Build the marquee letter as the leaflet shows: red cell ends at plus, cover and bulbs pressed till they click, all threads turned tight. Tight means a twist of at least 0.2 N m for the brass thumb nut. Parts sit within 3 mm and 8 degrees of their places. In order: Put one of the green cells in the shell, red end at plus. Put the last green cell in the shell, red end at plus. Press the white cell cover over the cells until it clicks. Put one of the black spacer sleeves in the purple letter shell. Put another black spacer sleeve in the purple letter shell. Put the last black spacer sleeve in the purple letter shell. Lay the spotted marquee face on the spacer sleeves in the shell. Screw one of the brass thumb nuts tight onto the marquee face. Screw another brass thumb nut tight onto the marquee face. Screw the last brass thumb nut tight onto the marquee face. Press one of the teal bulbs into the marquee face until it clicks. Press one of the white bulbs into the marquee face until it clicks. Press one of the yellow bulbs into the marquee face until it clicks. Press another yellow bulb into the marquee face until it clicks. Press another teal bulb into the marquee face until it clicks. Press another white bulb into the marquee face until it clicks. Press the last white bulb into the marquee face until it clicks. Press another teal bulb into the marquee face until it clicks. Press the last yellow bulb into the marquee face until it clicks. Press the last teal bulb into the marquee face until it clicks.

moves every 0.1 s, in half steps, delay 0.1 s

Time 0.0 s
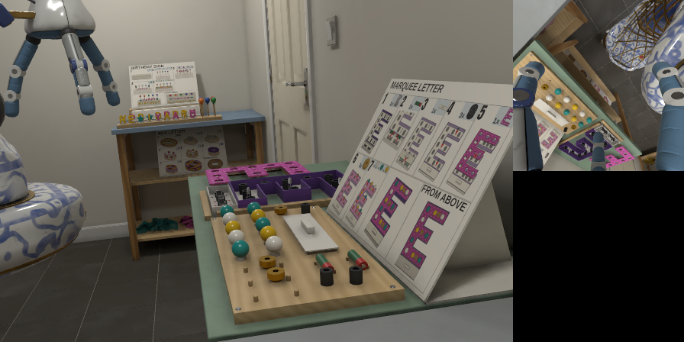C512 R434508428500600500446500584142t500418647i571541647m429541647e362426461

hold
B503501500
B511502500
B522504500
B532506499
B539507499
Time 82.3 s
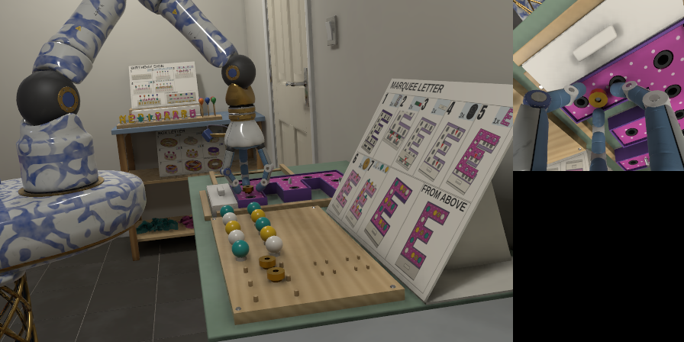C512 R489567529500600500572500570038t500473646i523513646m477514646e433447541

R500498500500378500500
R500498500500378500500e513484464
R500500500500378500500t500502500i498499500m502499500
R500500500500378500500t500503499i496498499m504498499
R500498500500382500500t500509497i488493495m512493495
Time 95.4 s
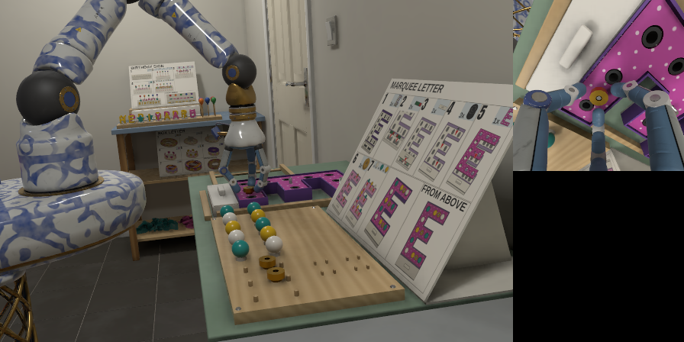C512 R490567528500600500591500542037t500473646i523514646m477513646e431450546

R500500500500378500500e514478461
R500500500500378500500
R500498500500378500500
R499498498500378500500e512484462
R500498500500380500500t500502500i498499500m502499500
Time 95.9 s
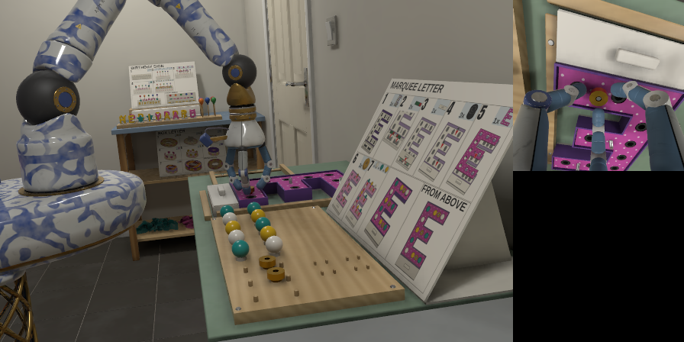C512 R490567528500600500502500600037t500473646i523514646m477513646e435444534

R500500500500380500500t500503499i496498499m504498499
R500500500500382500500t500509497i488493495m512493495
R500500500500398500500t500501500i498499500m502499500
R500498500499420498500t500506498i492495497m508496497e504494482
R500498500500456500500t500496502i505502503m495503503
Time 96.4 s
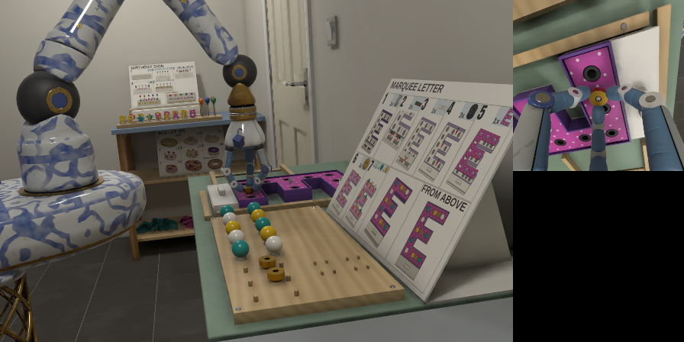C512 R490567529500600500416500554025t500478645i517511645m483510645e439441525

R500500500500484500500i506503503
Rt500496502i508504503m493504503
Ri503501501m498502501
Ri500500499
Rm501500499
R500502500t500505500i494497499m506496499
R500504500500502500500i496498500
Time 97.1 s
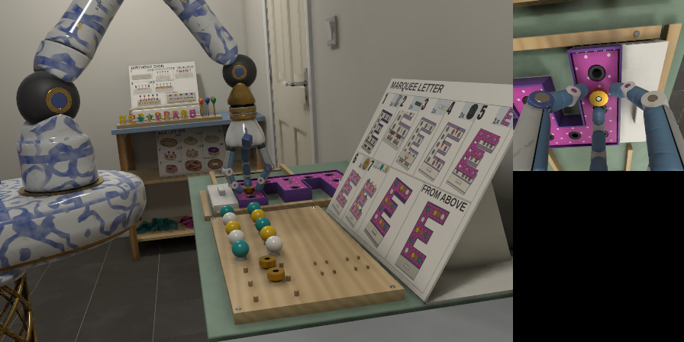C512 R490567528500600500410500543033t500476647i522512647m479513647e439441524

R500504500500514500500t500505500i496498500
R500502500500532500500t500505500i496498500m504498500
R500500500500550500500t500502500i496498500m500500499
R500500500500566500500t500505498i495497498m506496498
R498500501500576500500t500513493i483491490m517489490e491508525
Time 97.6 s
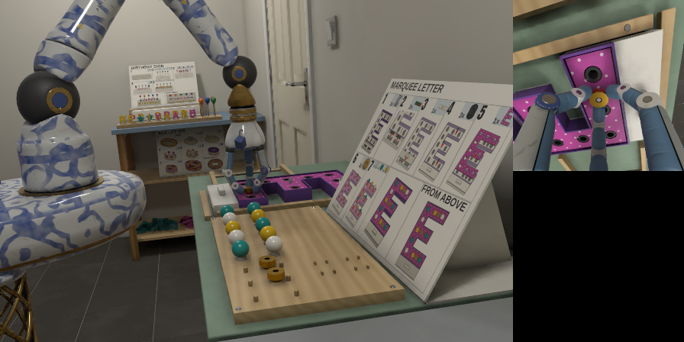C512 R490567528500600500421500561022t500482647i517509647m484510647e439441526

R498500501500578500500t500521488i473486482m526483482
R500500500500580500500t500521488i473487482m526483481
R502498499500580500500m526483481e492510527
R502498499500578500500t500521488i472488482m527482480
R501498502500580500500i472488481m527482479
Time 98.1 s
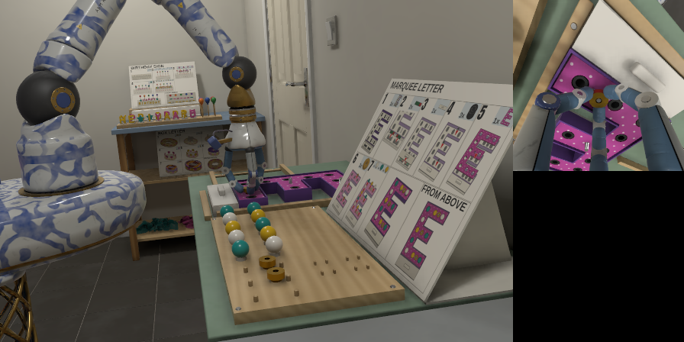C512 R490568528500600500480500598018t500484646i516507646m485510646e436444532

R500498500500578500500e490512528
R500498500500580500500
R501498502500578500500
R500498500500578500500t500522487i471489481m528481479
R500498500500580500500e491516530
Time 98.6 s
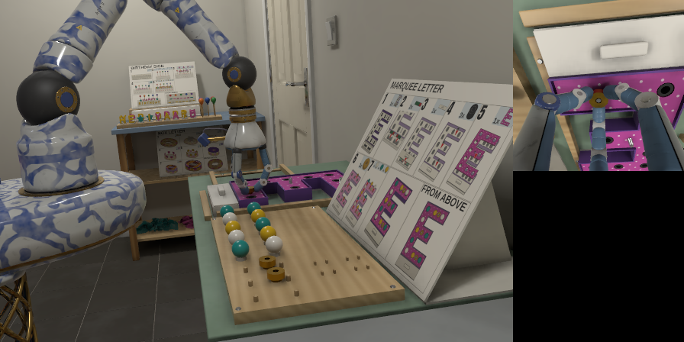C512 R490568528500600500550500587018t500484646i516507646m485509646e434447539

R500498500500578500500i471489480
R500498500500578500500
R502498499500580500500e490518528
R502498499500580500500i471489480m528481478
R500498500500580500500
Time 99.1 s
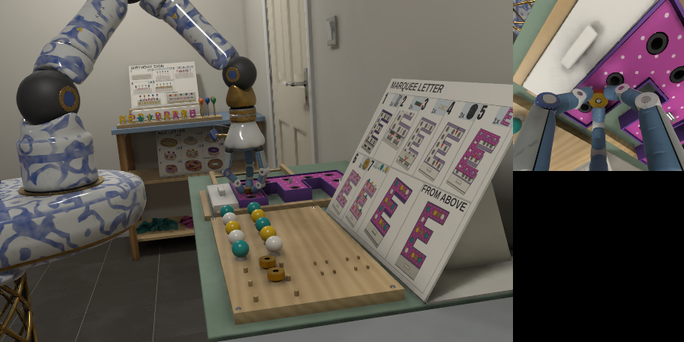C512 R490568528500600500595500532018t500484646i515508645m485509646e432451546

R502498499502578499500e491520525
R499498498502578499500
R500498500500578500500
R500498500500580500500
R500498500500580500500e491524525
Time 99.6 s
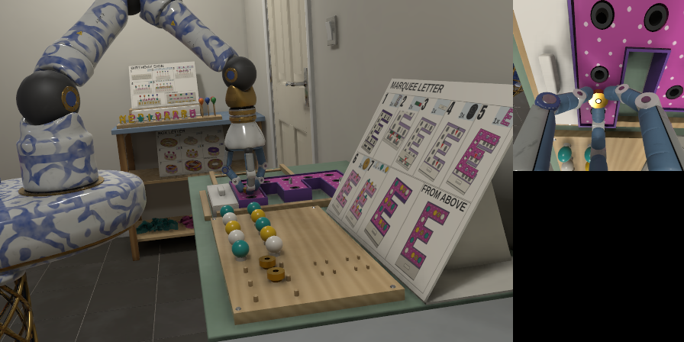C512 R490568528500600500592500461018t500484646i515508645m484509646e430456553

R499498498500578500500
R500498500500578500500
R500498500500580500500t500522487i470490480m529480477e493524522
R500496500500582500500
R500498500500582500500i468493480m527477477
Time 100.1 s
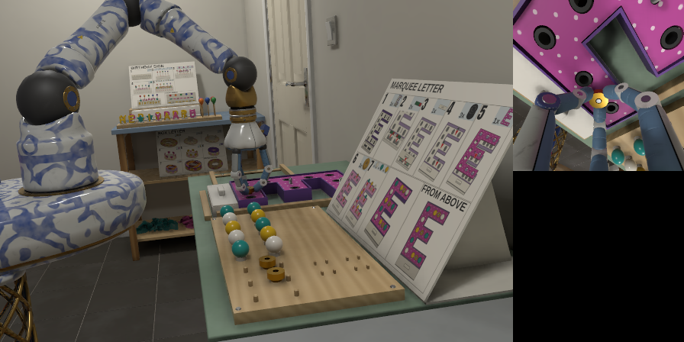C512 R490568528500600500543500410018t500484645i516506645m486511646e428463559

R499498498500568500500e493522517
R502498499502548499500m525474477
R502498499500534500500
R500500500500488500500m523473478
hold
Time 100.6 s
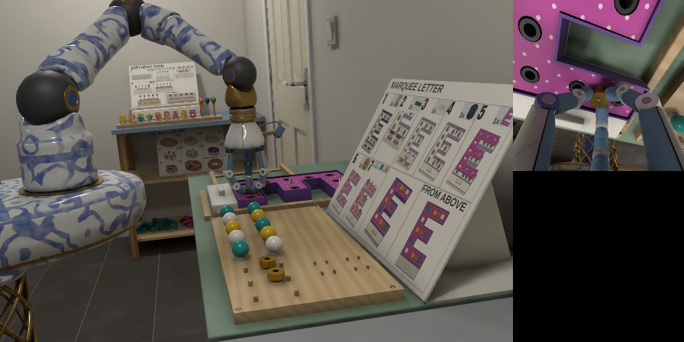C512 R490568528500600500491500400018t500483646i514509645m489513645e427467562

Rt500523487i471488481m523473478
hold
hold
R500498500500512500500i474486482m523473478
R500498500500522500500
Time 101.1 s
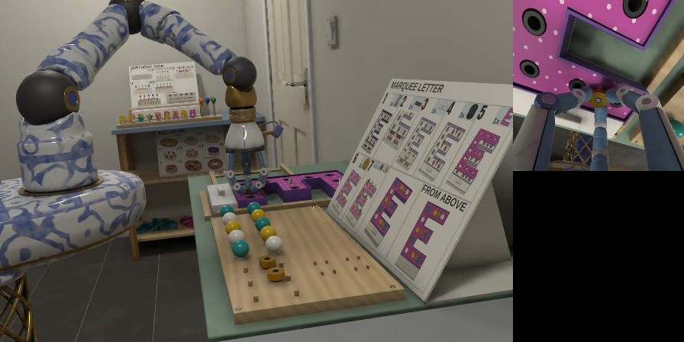C512 R489568528500600500502500400017t500483646i512511645m487511646e427466562

R500500500500524500500
R500500500500522500500
hold
Rt500524486m521472477
hold
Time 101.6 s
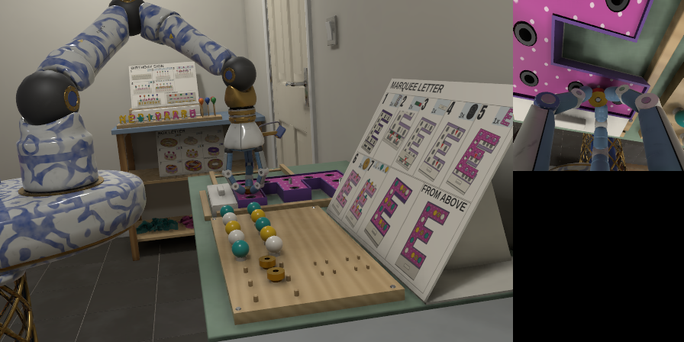C512 R489568528500600500487500401018t500482646i514509645m489511645e427467562

hold
R500498500498496501500t500513494i485494493m513485490
R499498498498490501500t500501500i499500500m500500501e497504504
Rt500499500i500501500m499501500
R499498498t500499500i501501500m499501500
R499490498500500500500t500499499i501501499m498500499
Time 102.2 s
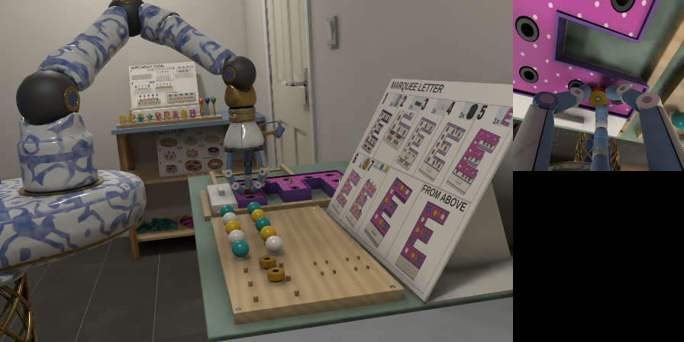C512 R489568528499600500492500400022t500480647i516510646m488513646e427467562

R500478496t500502499i498500499m500499499
R501464477500494500500t500496499i503502499m494502500
R504458455500488500500t500495500i505502501m493502501
R507468424500480500500i506502501m493501501
R509484396500474500500m495500501e552476457
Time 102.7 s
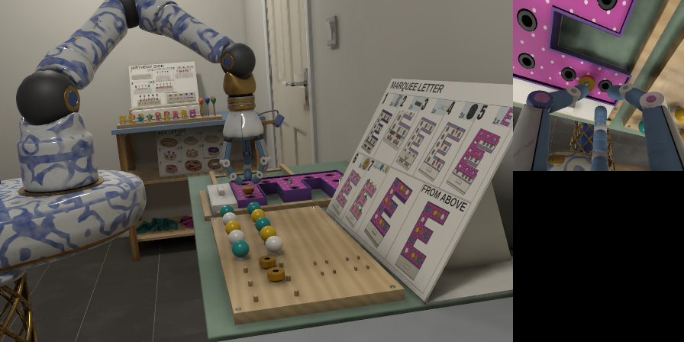C512 R490560521500600500498500400030t500475646i519512646m482514646e426462559

R511494379500470500500e567482447
R510498368498466501500e575482436
R511500366498466501500m499500500e576486426
R510498368500466500500e574490421
R511498366499464498500e569494416
